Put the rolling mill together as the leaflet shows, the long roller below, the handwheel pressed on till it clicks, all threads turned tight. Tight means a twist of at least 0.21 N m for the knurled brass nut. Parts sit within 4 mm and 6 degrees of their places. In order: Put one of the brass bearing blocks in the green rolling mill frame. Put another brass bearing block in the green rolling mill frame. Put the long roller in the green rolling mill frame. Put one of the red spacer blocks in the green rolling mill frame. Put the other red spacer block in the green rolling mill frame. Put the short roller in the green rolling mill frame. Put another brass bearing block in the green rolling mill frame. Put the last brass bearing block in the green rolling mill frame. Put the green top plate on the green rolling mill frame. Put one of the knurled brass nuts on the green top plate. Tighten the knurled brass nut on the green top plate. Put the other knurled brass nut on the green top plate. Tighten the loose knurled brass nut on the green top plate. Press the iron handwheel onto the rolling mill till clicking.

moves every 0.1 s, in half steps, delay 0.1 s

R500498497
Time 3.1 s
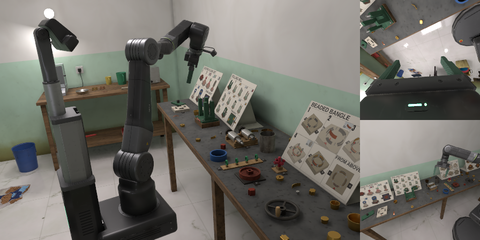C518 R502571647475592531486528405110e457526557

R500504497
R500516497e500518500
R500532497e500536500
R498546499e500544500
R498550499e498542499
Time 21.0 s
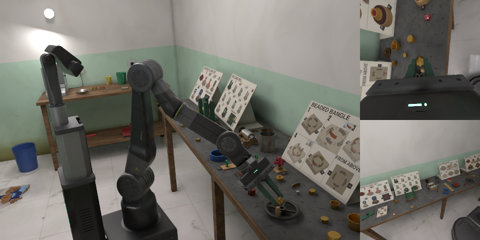C518 R561640470560574469421548462019e461543526

B514545488
B516551486
B518556485
B519560484
B520564483
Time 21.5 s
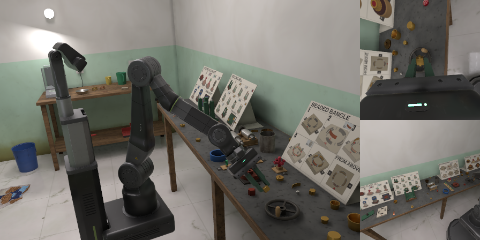C518 R554640492558574466419548467019e457543557

B521567482
B522568482
B522569482
B522569482
B521567482
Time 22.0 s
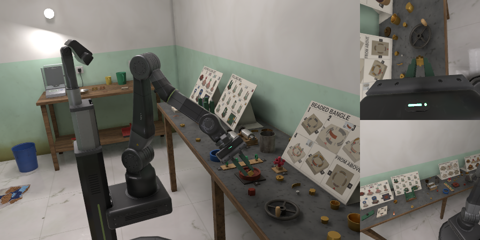C518 R548640518556574462417548471019e455543585

B520565483
B519562483
B519558484
B517553486
B515547488
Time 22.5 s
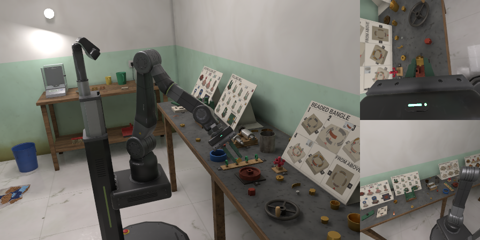C518 R543640546553574459415548477019e455543619

B513541489
B510534491
B508527493
B506519495
R500500500 B504511497
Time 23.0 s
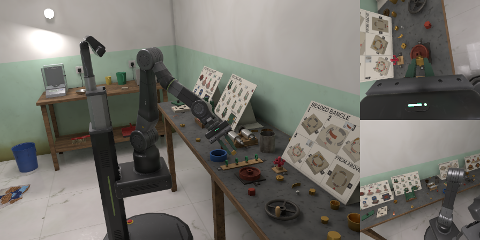C518 R541640563552574457415548480019e456543639

hold
hold
hold
hold
hold
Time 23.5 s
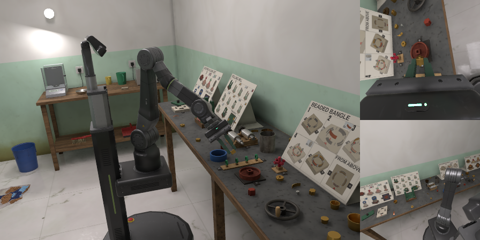C518 R541640565551574457414548480019e456543642

R497490529499494502500
R495482561500486506500
R493474588499480508500
R493472603498476510500
R491470613498472510500
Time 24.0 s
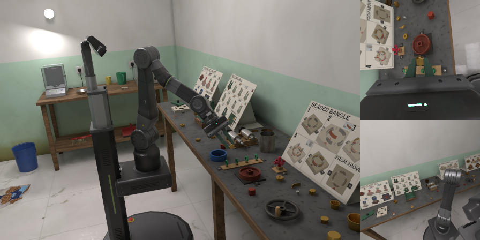C518 R540637576552576461415545473019e450542647

R490470615498472510500
R490470617498472510500
R491470617499470508500
R492470615499470508500
R492470615501470509500
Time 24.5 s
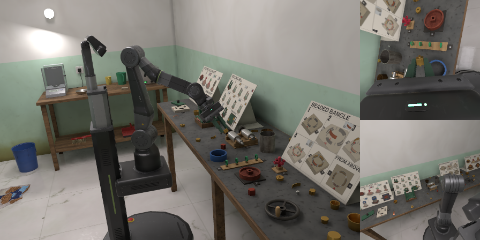C518 R538628609554580473422536449019e428541655

R492470615501470507500
R491472617500470504500
R491472617500470504500
R492474615500468506500
R492476611500470504500
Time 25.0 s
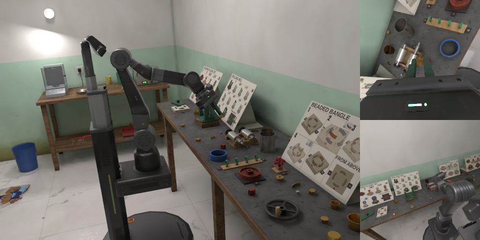C518 R536621637555582485435531431019e418542652

R492478605500472504500
R493482586501476503500
R495488571501480503500
R495490578500480506500
R493490592498476510500
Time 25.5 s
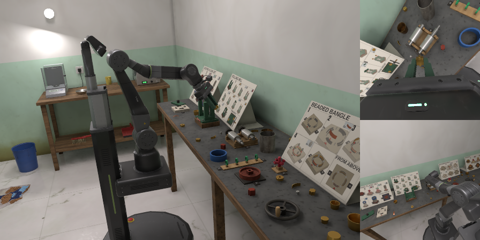C518 R534616663554584498453528417019e416543645

R491490607495472513500
R488490614492472514500
R488492616491472516500
R488494616491470518500
R488494616490468520500
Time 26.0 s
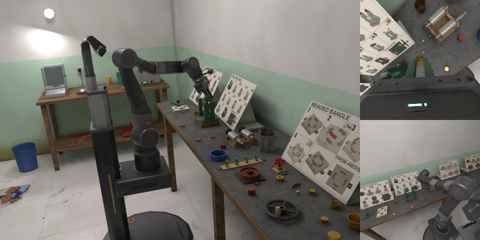C518 R531614689544590504470519407019e426541646

R488494616489470522500
R486496615489470522500
R486496615491470522500
R487496613490468524500
R486496609490470524500
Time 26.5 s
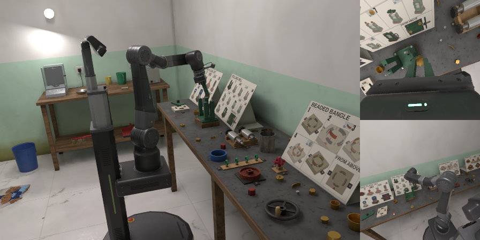C518 R527612722523597504497504400019e445542665

R488498594494474521500
R488498577495478517500
R491500565497482514500
R491506559497484514500
R494518547499486513500
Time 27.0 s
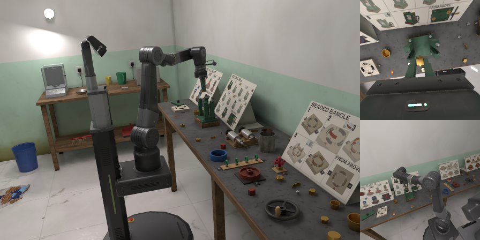C518 R525612745506600500518499402019e456546682

R495528535501490509500
R498520516500494504500
hold
hold
hold
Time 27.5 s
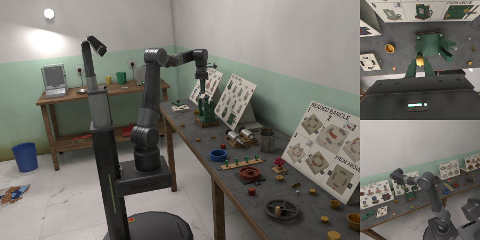C518 R524617752500600500525500403019e459548687

hold
hold
R498498495
hold
R500498496
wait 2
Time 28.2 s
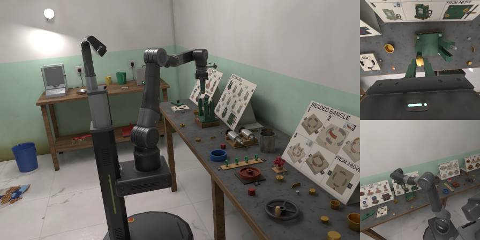C518 R524617751500600500525500403019e458548686

hold
R496520500
R495538502500498500500
R497538503
R497524501
R498518499
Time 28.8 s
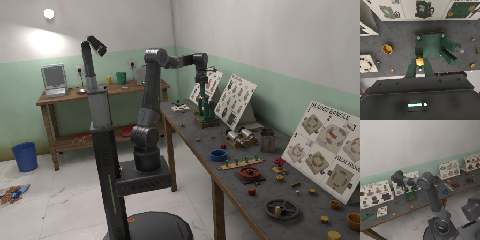C518 R523624752500600500525500403019e459549688

R497518497
R499518497
R499516497
hold
R499502497
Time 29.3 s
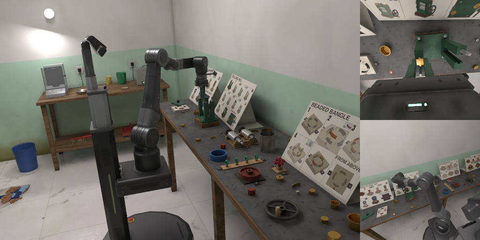C518 R523629752500600500526500403019e459549688

hold
hold
R499518497
R499540497
R499548497
R499540497
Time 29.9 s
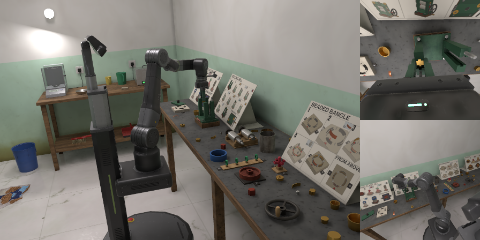C518 R523635752500600500526500403019e460550690

R499530497
R499518497
R499508497
hold
hold
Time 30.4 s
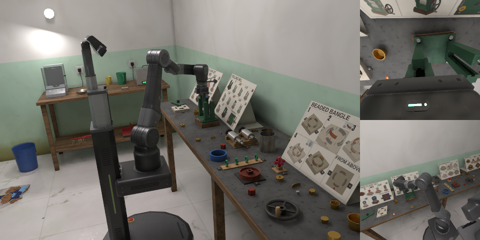C518 R523641752500600500526500403019e461550691

hold
R499498497500500500510
hold
hold
hold
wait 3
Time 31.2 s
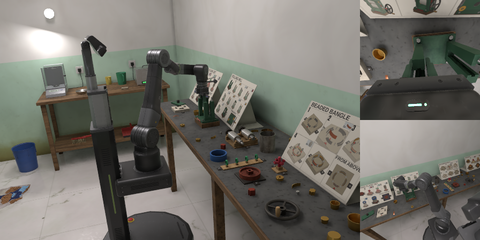C518 R523641752500600500525500403029e461550691

hold
R498464499
R498428499
R497402497
R500398496501500498504
R505410487502498494500
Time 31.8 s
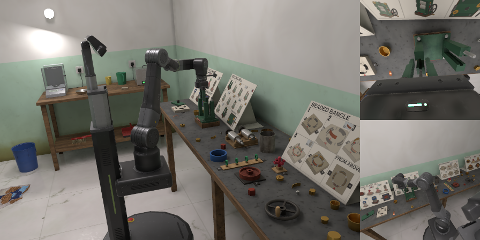C518 R523625752500600500526500403029e459548687

R514430476504494491500
R522458461506490485500
R528478453508490480500
R528492451508490480500
R528498453507490481500
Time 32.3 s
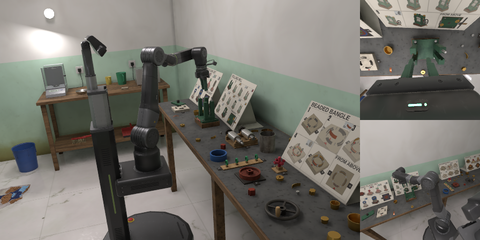C518 R528613745511599505531501405033e454545679

R535502445507486477500
R542502433508484469500
R548502424510484465500
R552502420508482464500
R556504415503482465500
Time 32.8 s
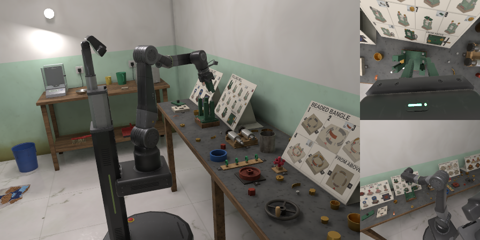C518 R539613727535592516545499411033e445541663

R559506412502482464500
R565506410499482465500
R567508409495484465500
R564510416490486472500
R559512424487488480500
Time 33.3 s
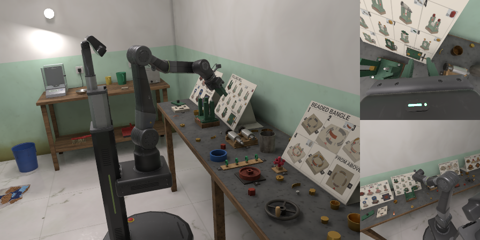C518 R556615704558578523556482419033e441541657

R553514439486492486500
R547516448486494492500
R556520443481494499500
R570526433477492504500
R580532429475490507500
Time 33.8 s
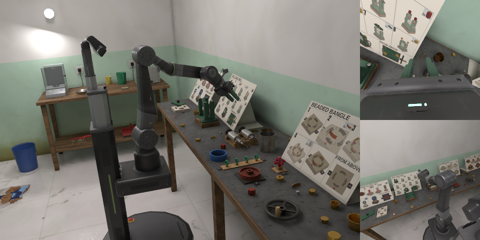C518 R570620687562576517561466428033e452542660

R581534427477488510500
R582534430477486514500
R582536430478486517500
R582536432477488519500
R582536432479488520500
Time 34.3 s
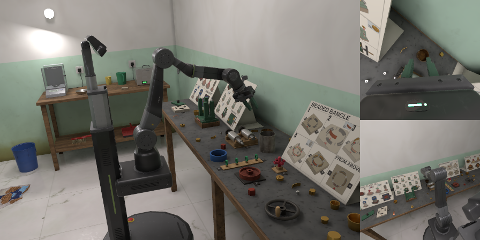C518 R593629668550586507574461444033e478550662

R580536435481486520500
R577534438481486520500
R561526449484488517500
R549522459488492513500
R547526463490492513500
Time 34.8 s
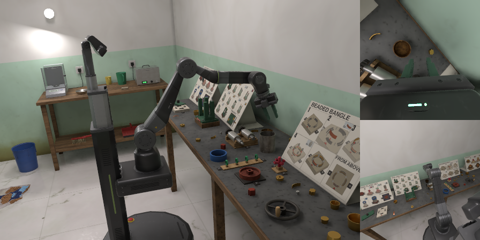C518 R612638653533594498586469460033e504565661

R553536461490492515500
R549550464490492513500
R540556471494494509500
R527560481
R519556490497498501500
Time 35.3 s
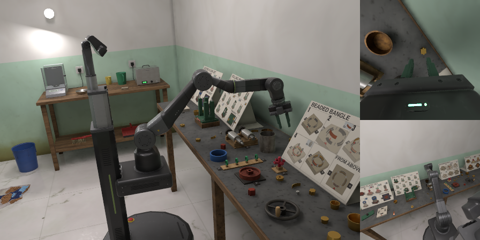C518 R625650643523597493592476468033e521582659

R507534499
R502512501
R497498501
hold
hold
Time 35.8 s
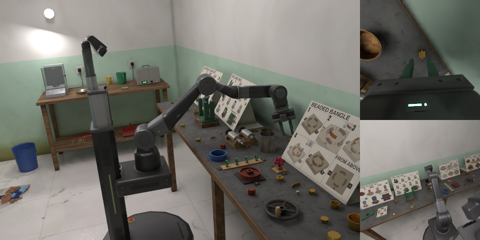C518 R626657643522597492592476468033e522584659

hold
R497498503
hold
hold
R499498502
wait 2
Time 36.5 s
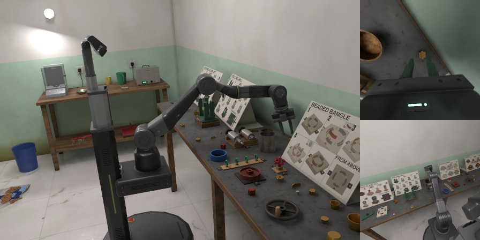C518 R626657643522597492592476468033e522584659

R497498501500500500495
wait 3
R498498499
hold
R502506501
R512518503
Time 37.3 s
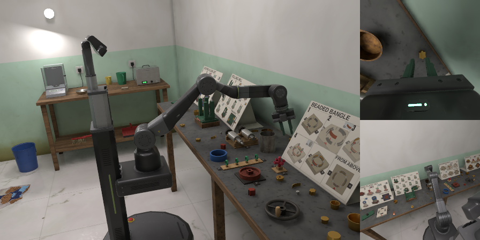C518 R626657643522597492592476468028e522584659

R516524504
R512518503
R504514501
R503512499
R503512499
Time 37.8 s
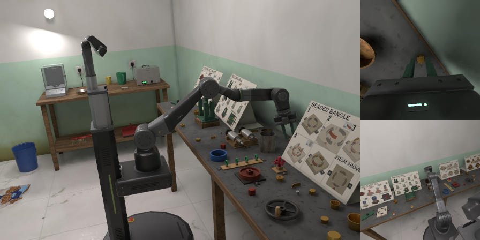C518 R629663644522597492592476468028e526589659

R503512499
R500510500
hold
R498500499
hold
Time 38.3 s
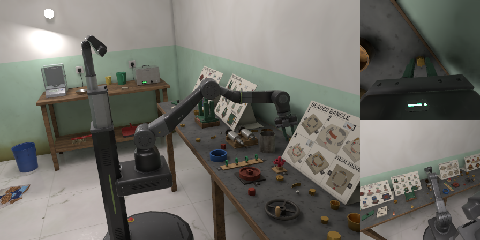C518 R630665643522597492592476468028e527590659

hold
R497498501500502500472
hold
hold
hold
hold
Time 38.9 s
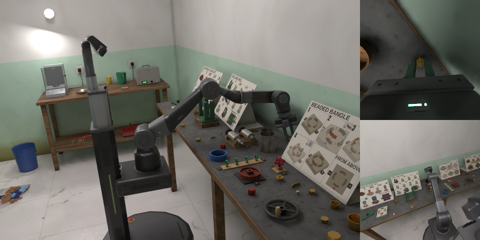C518 R630665643522597492592476468020e527591659

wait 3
R492466503
R483432506501500498500
R471404514501500496500
R463402522504504495500
R455414531506508491500
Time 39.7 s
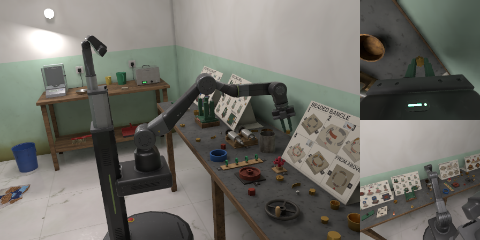C518 R626651645524597493591475467020e522584659

R450434538507510488500
R451458541510510487500
R455474542510512487500
R448478548513514484500
R434474562516516481500
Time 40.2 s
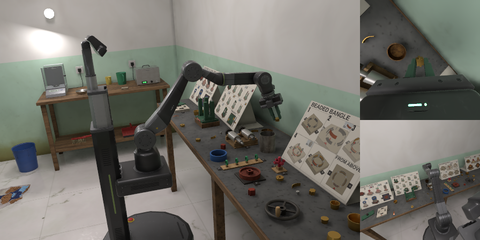C518 R613638657536593498583467454020e501563663

R422468570519520480500
R421468574521520480500
R419468573522520483500
R419470573523520486500
R422470570522518489500
